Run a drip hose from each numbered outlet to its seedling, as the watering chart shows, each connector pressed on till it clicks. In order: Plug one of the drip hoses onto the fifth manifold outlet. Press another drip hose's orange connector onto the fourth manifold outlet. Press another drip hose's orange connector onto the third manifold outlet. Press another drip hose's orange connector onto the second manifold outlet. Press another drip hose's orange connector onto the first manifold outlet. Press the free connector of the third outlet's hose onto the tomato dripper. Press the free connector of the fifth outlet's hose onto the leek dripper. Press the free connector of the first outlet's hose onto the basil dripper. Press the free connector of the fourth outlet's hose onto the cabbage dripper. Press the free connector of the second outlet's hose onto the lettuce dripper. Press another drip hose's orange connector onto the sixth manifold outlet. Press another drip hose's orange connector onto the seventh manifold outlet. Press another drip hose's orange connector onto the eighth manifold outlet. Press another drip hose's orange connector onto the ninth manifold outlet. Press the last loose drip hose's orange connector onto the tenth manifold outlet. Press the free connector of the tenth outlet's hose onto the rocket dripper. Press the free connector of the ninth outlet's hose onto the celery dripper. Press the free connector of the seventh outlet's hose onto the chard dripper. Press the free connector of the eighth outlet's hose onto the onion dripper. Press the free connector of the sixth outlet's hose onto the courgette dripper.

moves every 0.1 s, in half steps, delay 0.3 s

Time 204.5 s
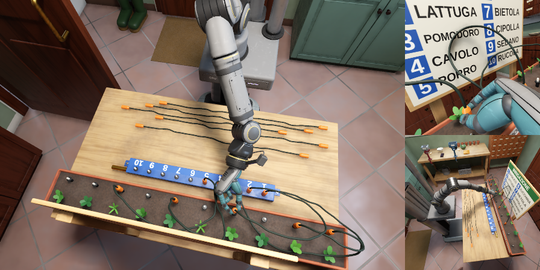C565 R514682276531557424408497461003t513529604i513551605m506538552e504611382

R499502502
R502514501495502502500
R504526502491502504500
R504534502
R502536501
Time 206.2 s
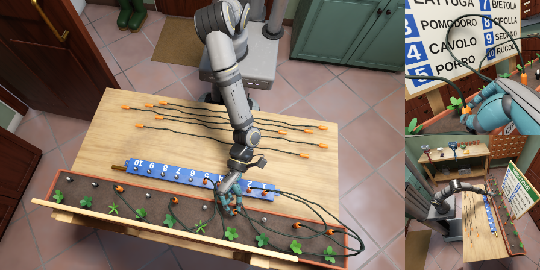C565 R515690276529554421408494462002t513530604i514551606m506538552e503616378

R503534504497498510500t502530484
R504528502501498503500
R500510500506498492500
R499502497510500485500
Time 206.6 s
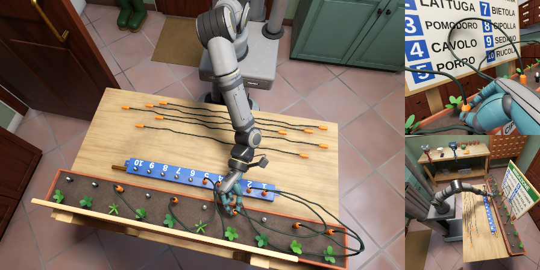C565 R515693276524553418408484463000t517532603i514551606m506538553e504619375

R499502497510500485500
hold
hold
hold
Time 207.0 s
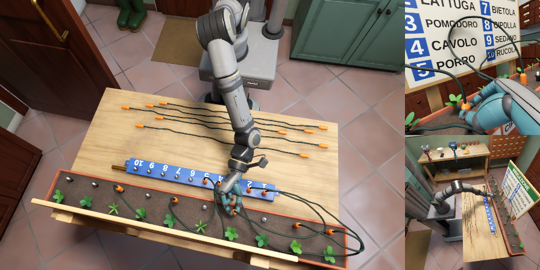C565 R515693276526553419409486462000t518533603i514552606m506538553e504619375

R500506500t500528485
Rt499519491i504476489m500500501
Rt497502499i501493497m500499506
Rt496490501i499504500m500499508
R499506502t496489501i500505500m500499504
Rt496489501i499505500m500500502
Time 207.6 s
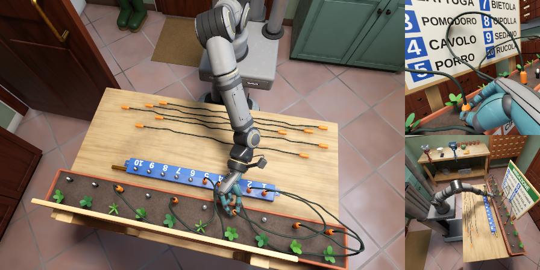C565 R515693276527554420408490462000t517533603i514552606m506538553e503618376

Rt497492500m500500502
Rt498495500i500501500
Ri500499500
Rm500500501
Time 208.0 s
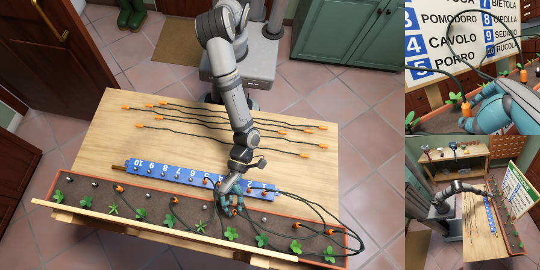C565 R515694276528554421408491462011t513523604i513556606m506537559e503619376

hold
R499498502t500501500
R496494507t500502500
R486478527502500501500
R473458544501498503500t500502500
R457436552504496505500t501502500m499500501
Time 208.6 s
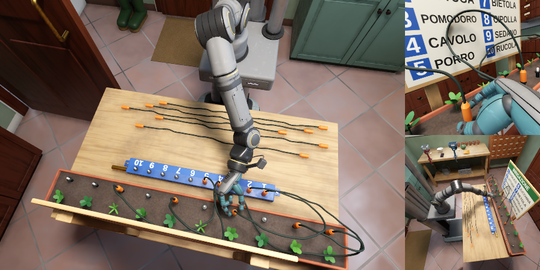C565 R515694276528554421408491462016t512518604i513557605m506537562e503618376

R444422548509494509500
R430412536516492517500
R414412528521488524500
R400430528526484529500
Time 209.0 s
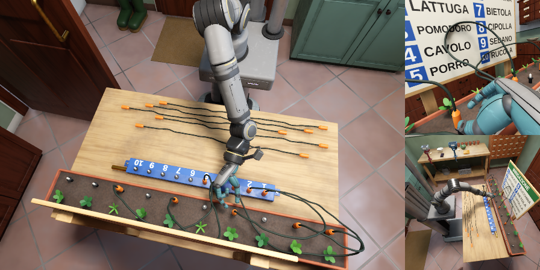C565 R511688282528555421409490461013t512521604i513557605m506537562e502611382

R392456535529482531500
R391478545531482532500
R393488555531482532500
R399494565530482533500
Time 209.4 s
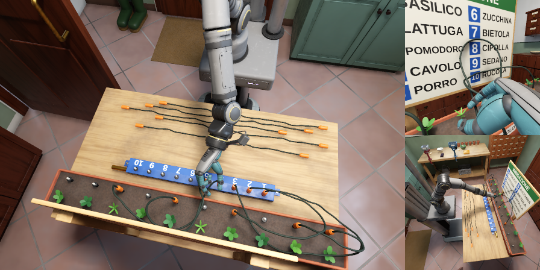C565 R498674288525567430413483454012t513522604i513557605m505537563e503600395

R404496572530482533500
R407498576530482533500
R409498577531484532500i500501500
R410498580533484533500
